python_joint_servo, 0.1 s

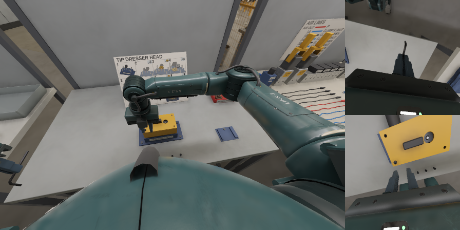R joints 80 8 -89 97 -100 90 92, 385 46 989, 0 1 -100, -6 -100 -1, 23. L joints 91 103 -90 129 -89 91 -154, 276 422 1048, 0 0 -100, -1 100 0, 4. Torso joints 477. Base. Head -10 50. Camera 105 -13 1400, 63 -11 -77, -17 -99 0
right.servo_j([1.397, 0.146, -1.560, 1.686, -1.745, 1.569, 1.602])
right.gripper.move(0.023)
left.servo_j([1.580, 1.803, -1.563, 2.251, -1.557, 1.586, -2.688])
left.gripper.move(0.004)
torso.move(0.477)
base.move(0.000, 0.000, 0.000)
head.move(-0.173, 0.873)

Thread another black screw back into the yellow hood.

right.servo_j([1.416, 0.175, -1.586, 1.751, -1.727, 1.549, 1.118])
left.gripper.move(0.000)
head.move(-0.175, 0.872)
